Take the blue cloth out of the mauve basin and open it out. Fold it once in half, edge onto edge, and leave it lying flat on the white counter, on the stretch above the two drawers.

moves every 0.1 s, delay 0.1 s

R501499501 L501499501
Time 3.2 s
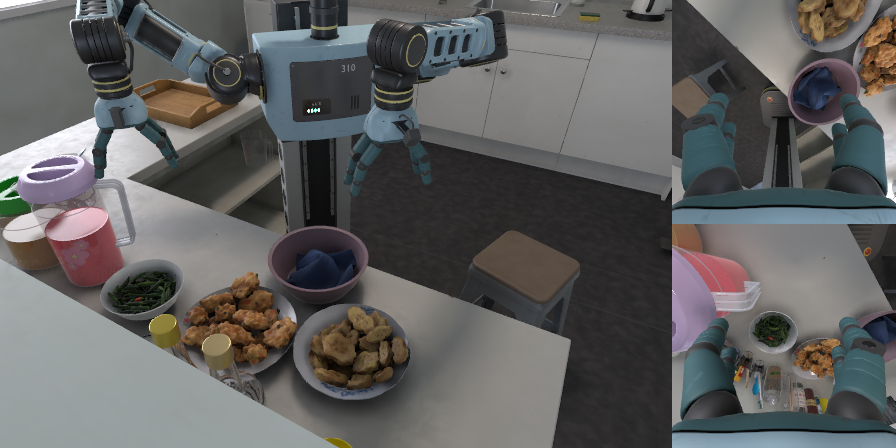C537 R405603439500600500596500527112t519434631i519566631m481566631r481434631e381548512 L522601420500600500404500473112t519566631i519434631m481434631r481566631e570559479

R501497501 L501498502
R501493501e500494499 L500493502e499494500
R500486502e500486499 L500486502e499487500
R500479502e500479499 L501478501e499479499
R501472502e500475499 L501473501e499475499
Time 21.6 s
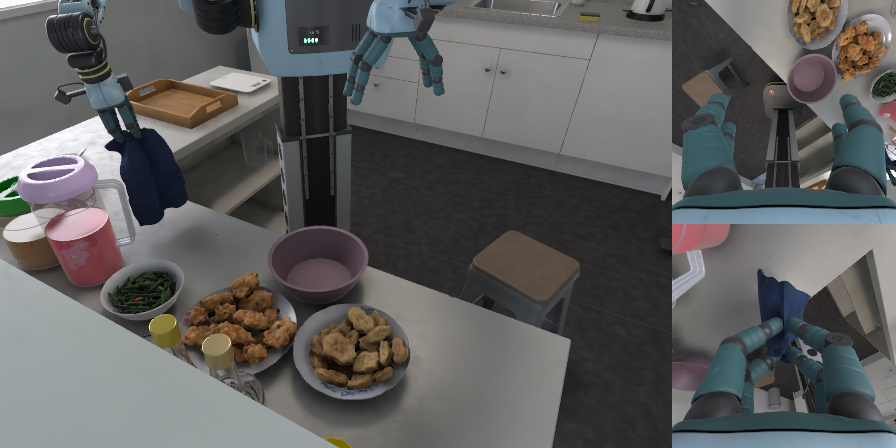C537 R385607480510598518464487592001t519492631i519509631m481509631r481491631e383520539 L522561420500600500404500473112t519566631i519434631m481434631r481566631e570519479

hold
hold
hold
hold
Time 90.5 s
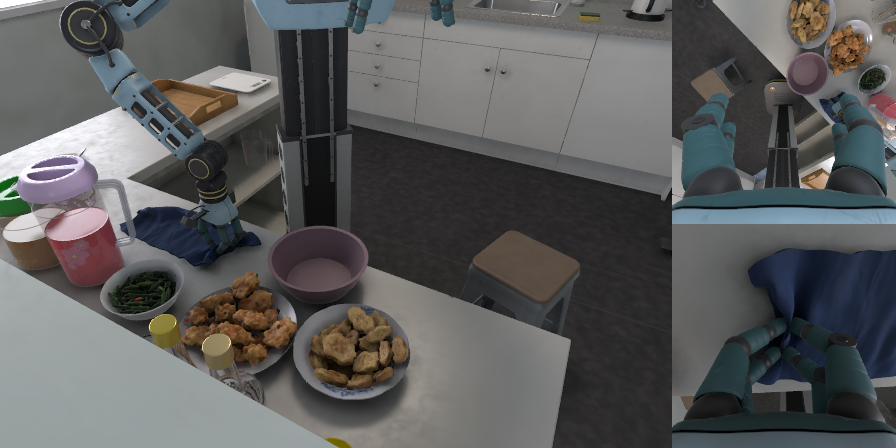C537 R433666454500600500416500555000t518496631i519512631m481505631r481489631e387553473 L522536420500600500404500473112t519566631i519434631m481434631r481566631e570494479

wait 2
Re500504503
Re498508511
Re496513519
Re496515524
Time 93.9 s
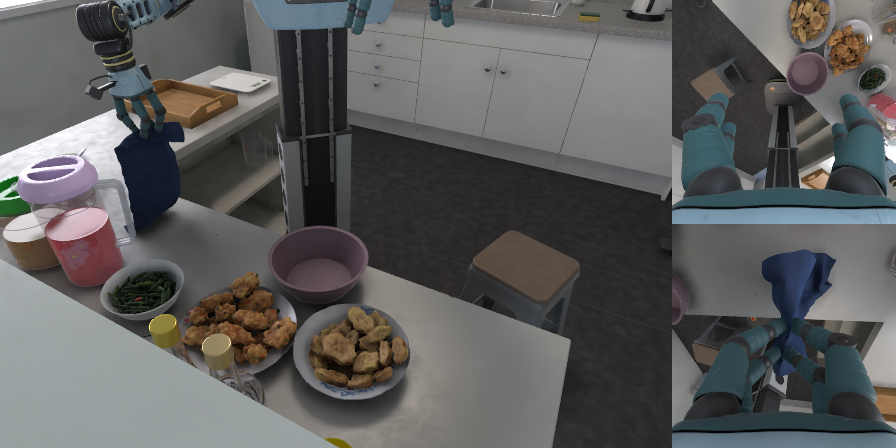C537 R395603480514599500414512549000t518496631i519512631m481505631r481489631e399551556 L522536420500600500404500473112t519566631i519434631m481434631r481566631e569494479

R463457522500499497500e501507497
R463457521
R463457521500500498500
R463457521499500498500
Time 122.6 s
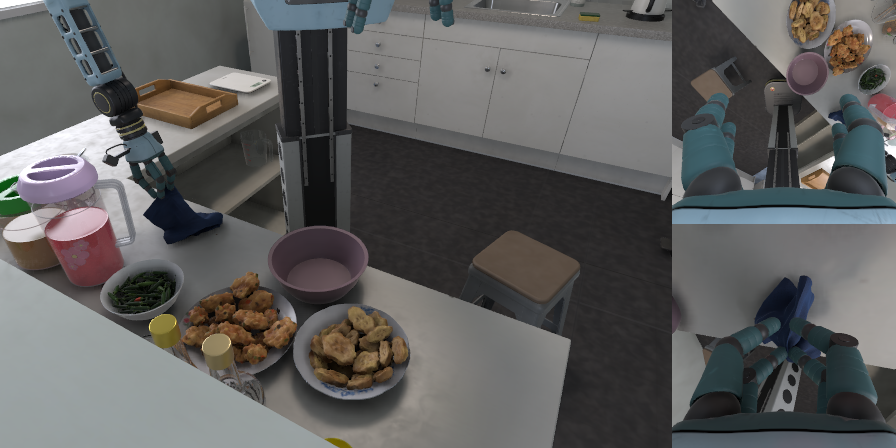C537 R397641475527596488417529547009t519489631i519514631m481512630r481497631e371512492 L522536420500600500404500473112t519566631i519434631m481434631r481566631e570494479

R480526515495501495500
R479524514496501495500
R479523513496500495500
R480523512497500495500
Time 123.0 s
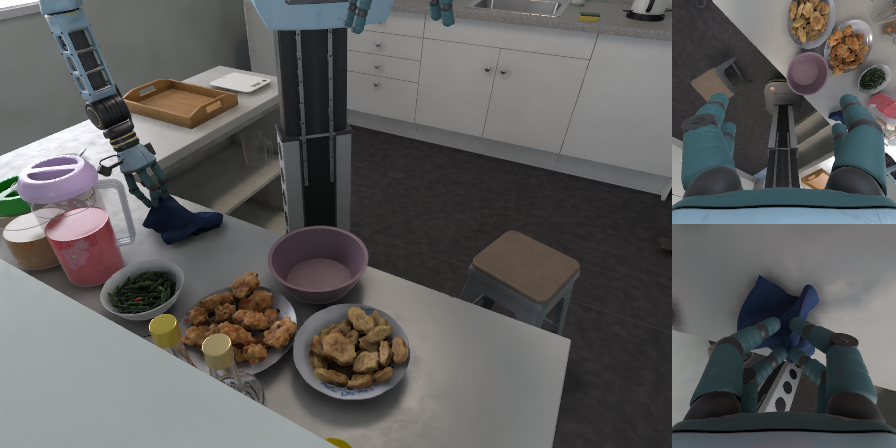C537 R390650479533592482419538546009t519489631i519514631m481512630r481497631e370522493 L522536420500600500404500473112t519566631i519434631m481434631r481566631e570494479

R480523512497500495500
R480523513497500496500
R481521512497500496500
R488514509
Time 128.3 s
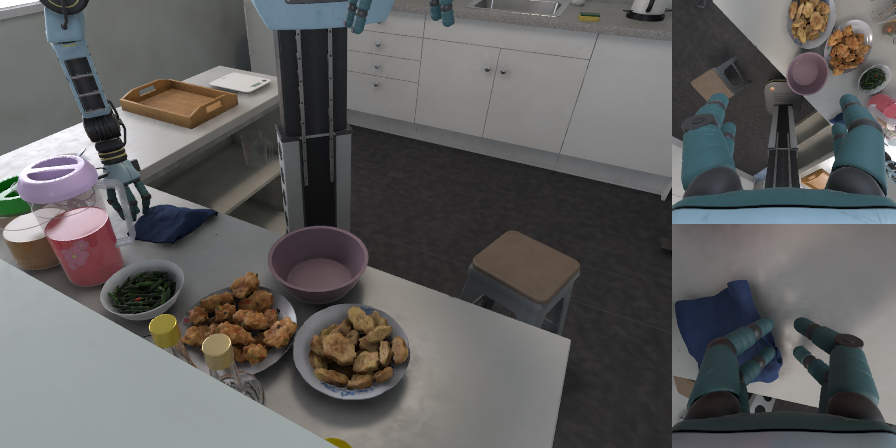C537 R370663484514597480415522548020t519482631i519518631m481519632r481482631e373534488 L522536420500600500404500473112t519566631i519434631m481434631r481566631e570494479

R494479509507500508500
R501471509507500506500
R509465508508500504500
R514462507508500503500
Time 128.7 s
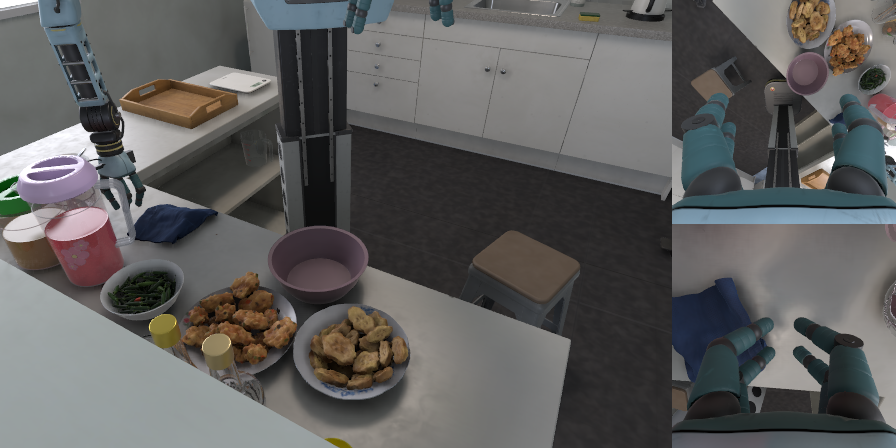C537 R367657487503599488413509549020t519482631i519518631m481518632r481482631e371526491 L522536420500600500404500473112t519566631i519434631m481434631r481566631e570494479

R518460506509499502500
R518467504508499502500
R513480501
hold
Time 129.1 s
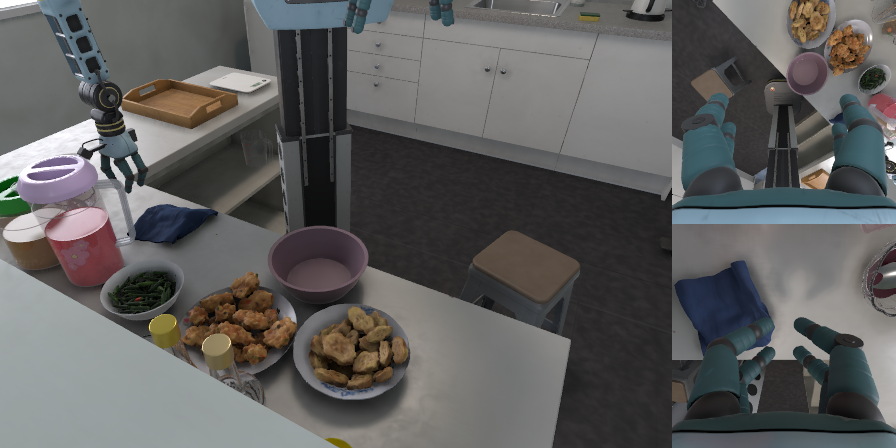C537 R371643489500600498413501550020t519482631i519518631m481518632r481482631e373512487 L522536420500600500404500473112t519566631i519434631m481434631r481566631e570494479

hold
hold
hold
hold
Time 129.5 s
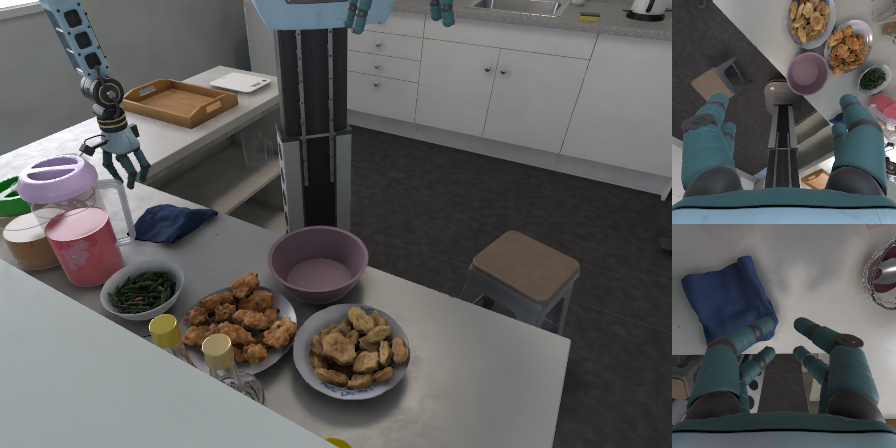C537 R373642489500600500413500549020t519482631i519518631m481518632r481482631e374510485 L522536420500600500404500473112t519566631i519434631m481434631r481566631e570494479

R509510496
R518521491500499500500
R524529488
R525530488
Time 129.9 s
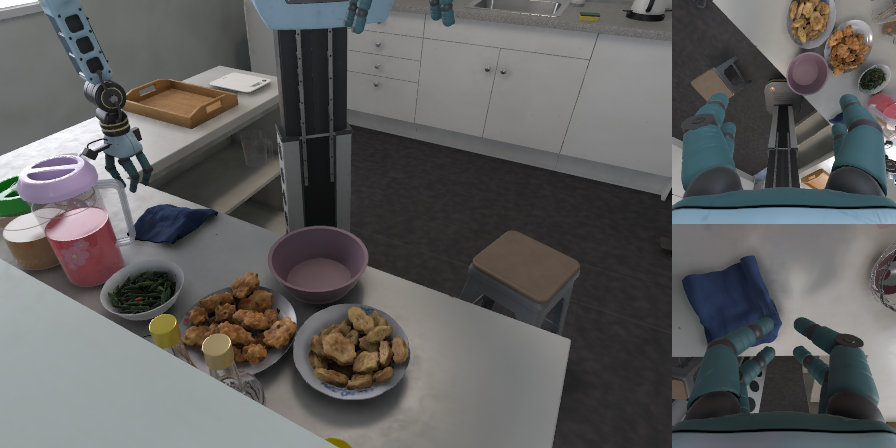C537 R375645487500600500413500549020t519482631i519518631m481518632r481482631e374513482 L522536420500600500404500473112t519566631i519434631m481434631r481566631e570494479

R522529490e497530507
R519526492
R515523493
R511520495
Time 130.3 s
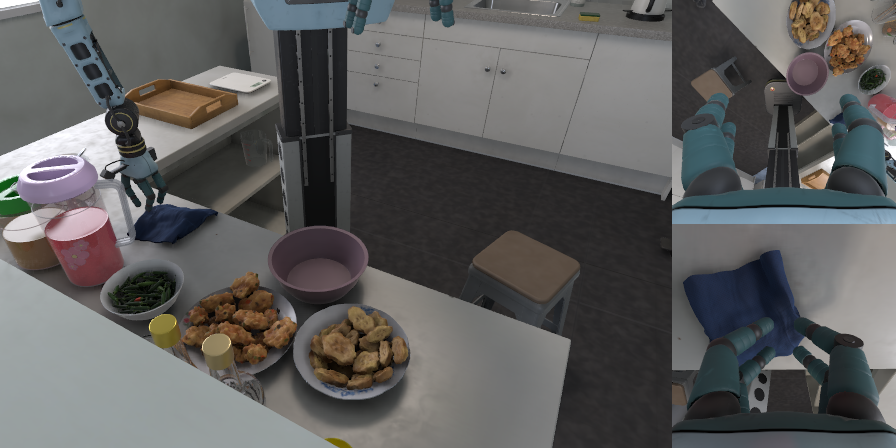C537 R383655483500600500413500549020t519482631i519518631m481518632r481482631e373525483 L522536420500600500404500473112t519566631i519434631m481434631r481566631e570494479

R507518497e496523525
R505516499e499519516
R503514500e501516507
R503512500e502513503
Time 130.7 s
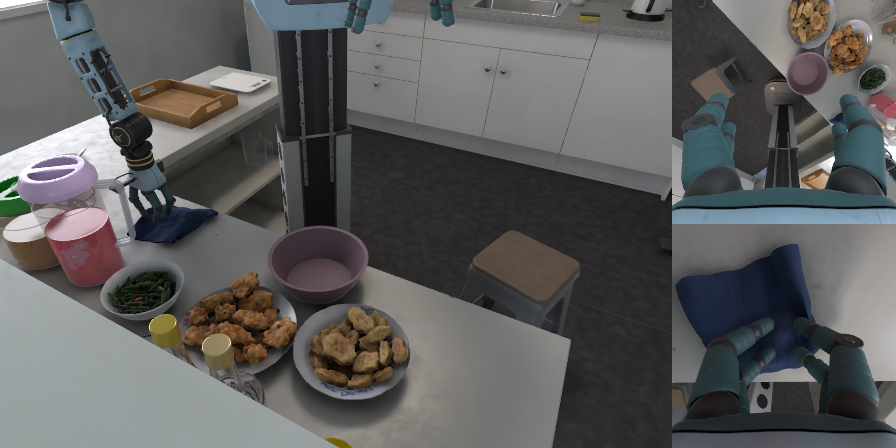C537 R386662482500600500413500549020t519482631i519518631m481518632r481482631e371533491 L522536420500600500404500473112t519566631i519434631m481434631r481566631e570495479

R502508501e502509501
hold
hold
hold
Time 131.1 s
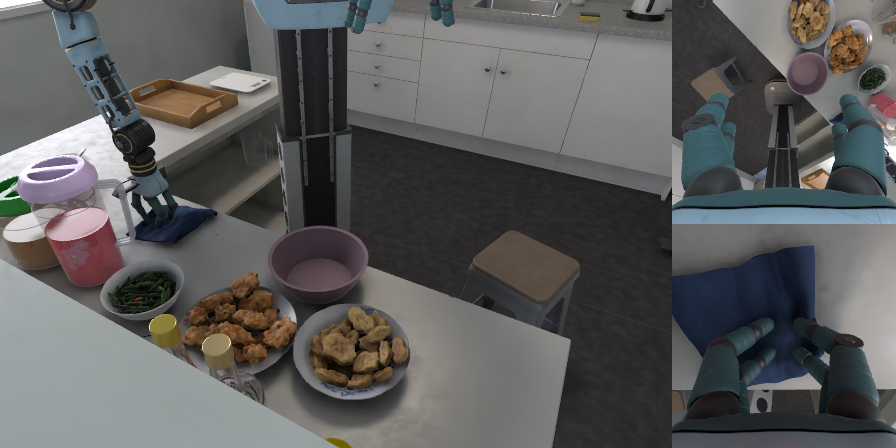C537 R387666482500600500413500549020t519482631i519518631m481518631r481482631e372536492 L522536420500600500404500473112t519566631i519434631m481434631r481566631e570494479

Rm500499500
R500500501
R497500502
R494500502
R492500503
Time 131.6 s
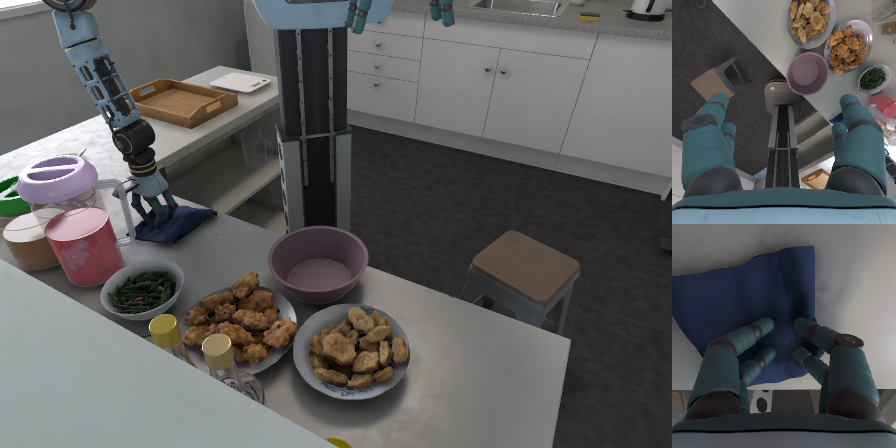C537 R386666482500600500413500549020t519482631i519518631m481518631r481482631e372536492 L522536420500600500404500473112t519566631i519434631m481434631r481566631e570494479

R491500503m500501500
R490500503m500502500
R490500503
R490500503m500503501
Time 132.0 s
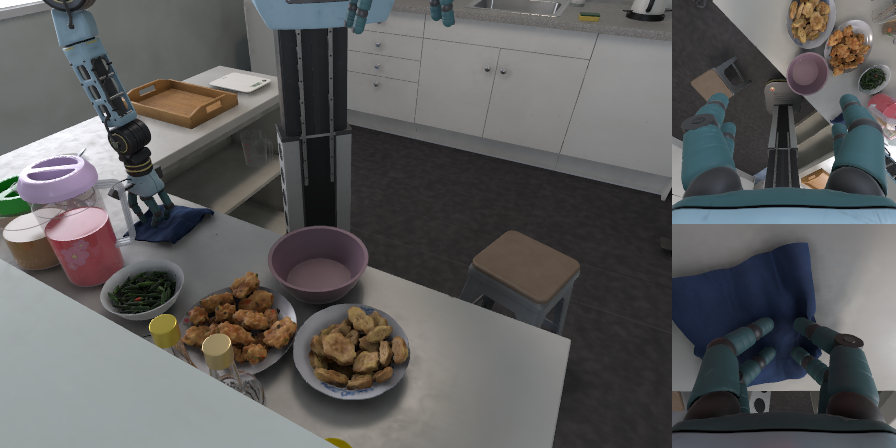C537 R383666482500600500413500549020t519482631i519518631m481516630r481482631e372536492 L522536420500600500404500473112t519566631i519434631m481434631r481566631e570494479

R490499504m500503501
R490499504m500504501
R491500504
hold
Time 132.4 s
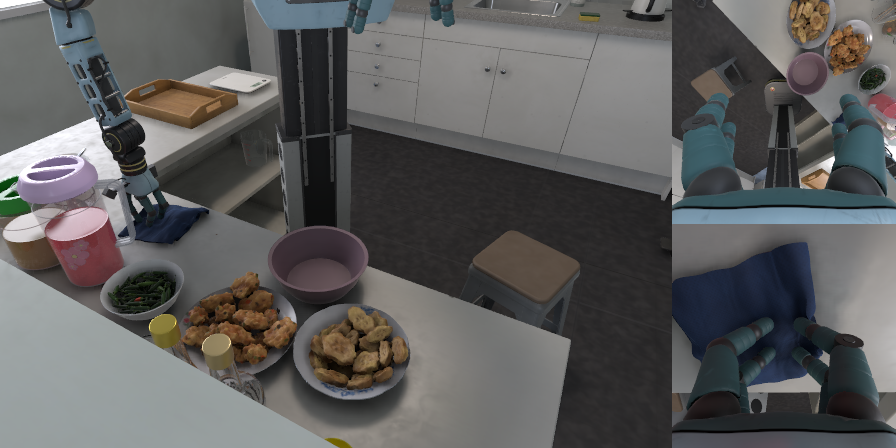C537 R380666483500600500413500549020t519482631i519518631m481517631r481482631e372535491 L522536420500600500404500473112t519566631i519434631m481434631r481566631e570494479

R497500502m500503501
hold
hold
hold
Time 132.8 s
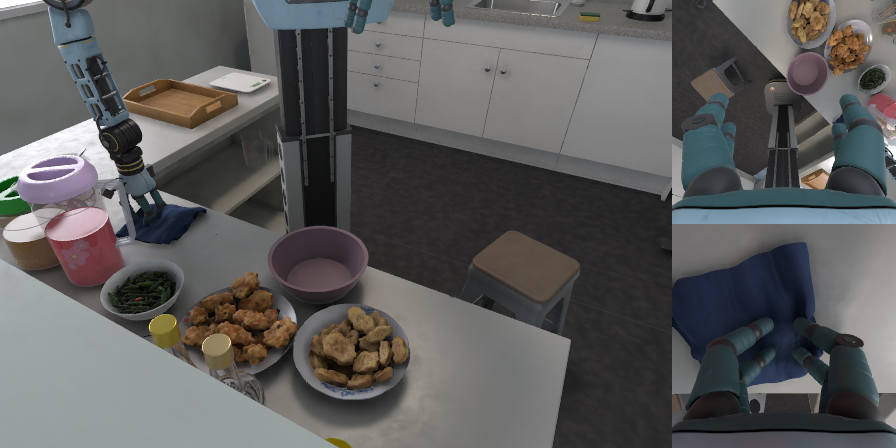C537 R378666483500600500413500549020t519482631i519518631m481518631r481482631e372535491 L522536420500600500404500473112t519566631i519434631m481434631r481566631e570494479

R499500502500505500500r500500501
R498500503500509500500
R497500503500512500500
R496500503500513500500
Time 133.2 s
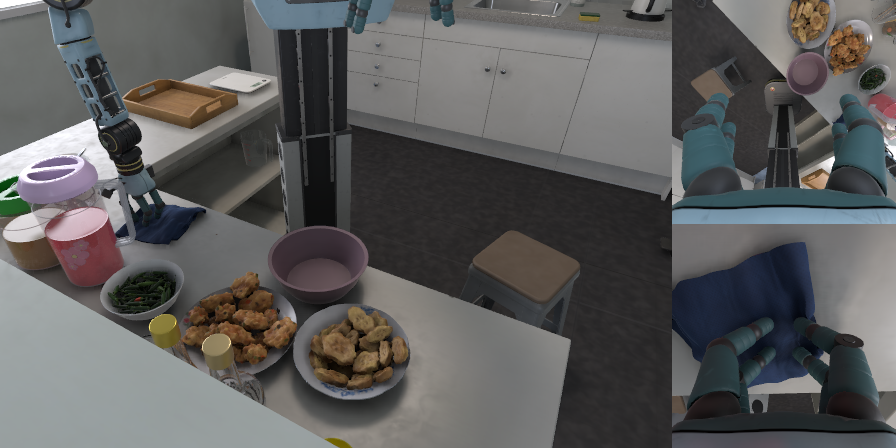C537 R378666483500600500415500553020t519482631i519518631m481518631r481482631e372535491 L522536420500600500404500473112t519566631i519434631m481434631r481566631e570494479

R496500503500513500500m500503501
R496500503499513500500
R496500503499512500500
R496500503500512500500r500500499
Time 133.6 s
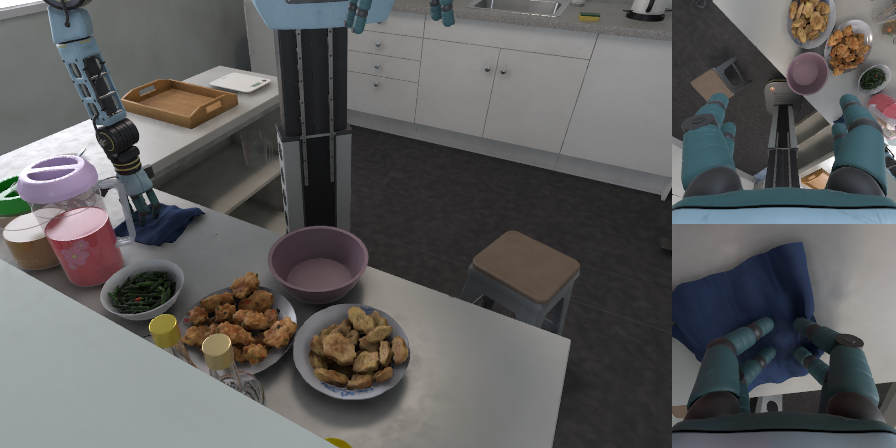C537 R377666484500600500424500565020t519482631i519518631m481518631r481482632e372535491 L522536420500600500404500473112t519566631i519434631m481434631r481566631e570494479

R496500503500512500500
R497500504500512501500
R498500503500509501500
hold
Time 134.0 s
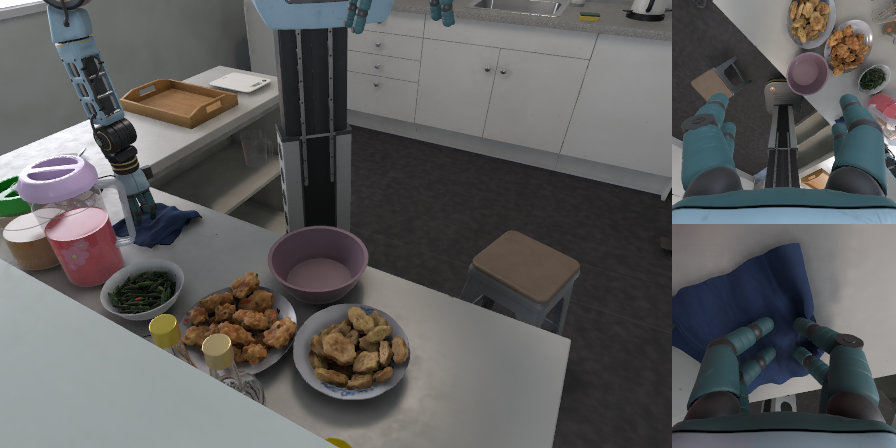C537 R375666484500600500434500575020t519482631i519518631m481518631r481482631e372534491 L522536420500600500404500473112t519566631i519434631m481434631r481566631e570494479

hold
hold
R502500505499498500500
R504500508499497500500m500502502
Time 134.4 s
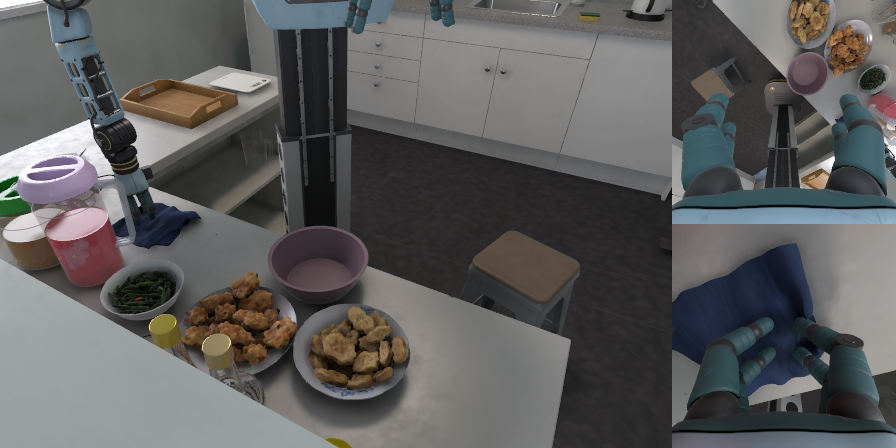C537 R375666485500600500438500578020t519482631i519518631m481518631r481482631e372534491 L522536420500600500404500473112t519566631i519434631m481434631r481566631e570494479

R506500510500496500500
R506500511500495500500
R506500511500495500500m500502501
R506500511499496500500
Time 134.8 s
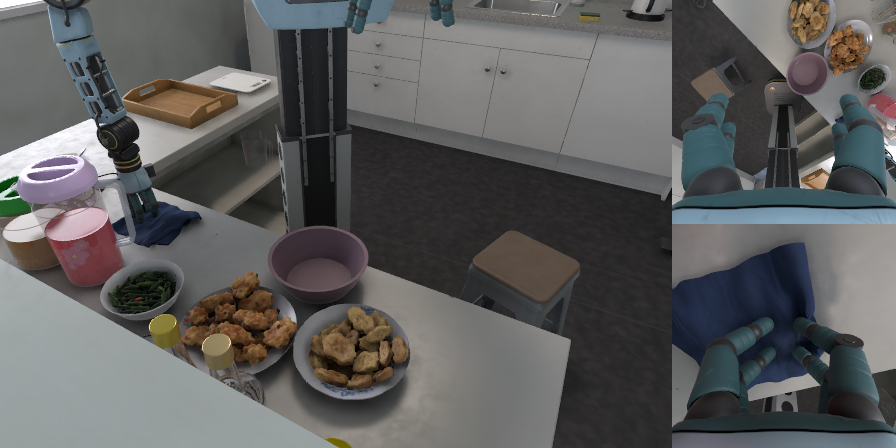C537 R376666487500600500434500575020t519482631i519518631m481518632r481482631e372534492 L522536420500600500404500473112t519566631i519434631m481434631r481566631e570494479

R505500508499497500500
hold
Rm500503500
hold
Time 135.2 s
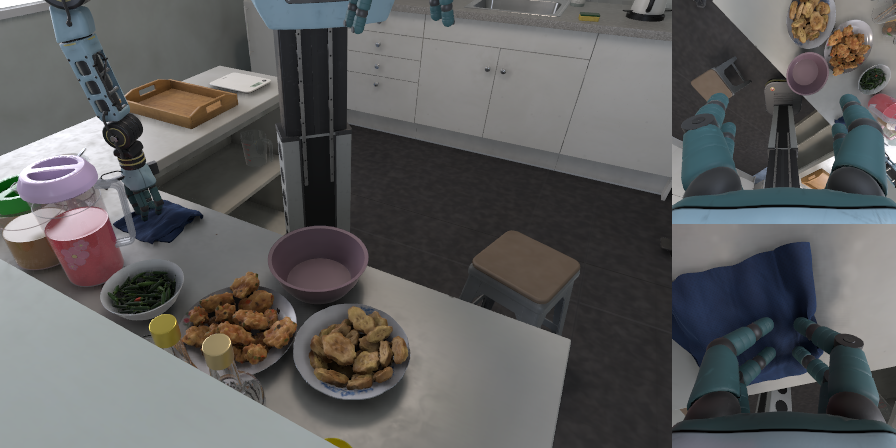C537 R377666489500600500431500572020t519482631i519518631m481518632r481482631e371534493 L522536420500600500404500473112t519566631i519434631m481434631r481566631e570494479

Rm500503500
R501499502t500494500i500506500m500509500r500494500
R501491502t500492500i500508500m500513500r500492500
R503482501500499500500m500513500
R511476497500496500500m500506500
